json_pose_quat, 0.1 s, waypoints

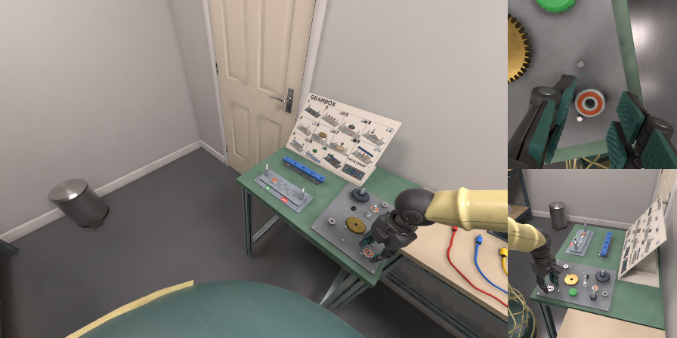R 558 -77 41, 1 1 -100, -59 -81 -1, 40. Camera 115 51 640, 57 45 -69, 63 -78 0
{"arm": {"position": [0.558, -0.077, 0.041], "rotation": [0.007, -0.950, 0.312, -0.001], "gripper": 0.040}}

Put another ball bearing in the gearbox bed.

{"arm": {"position": [0.559, -0.076, 0.038], "rotation": [0.006, -0.950, 0.312, -0.003]}}
